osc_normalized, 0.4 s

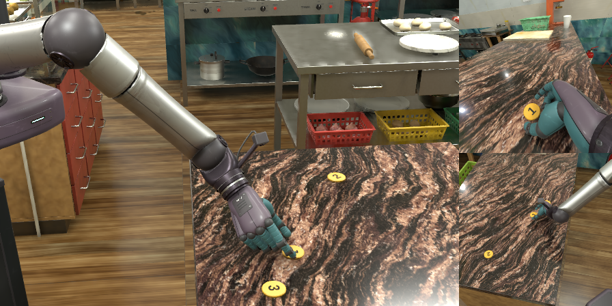R 682 271 26, 48 45 -75, 69 -73 0, 37, tips 15 11 124, 15 82 125, 6 44 74, -10 40 66, -21 39 60. Camera 1214 -522 688, -58 68 -44, 76 65 -1

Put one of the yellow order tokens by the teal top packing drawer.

[0.030, -0.008, -0.061, 0.000, 0.000, 0.000, 0.23, 0.000, 0.000, 0.000, 0.000, 0.000, 0.000, 0.000, 0.000, 0.000, 0.000, 0.000, 0.000, 0.000, 0.000, 0.000]
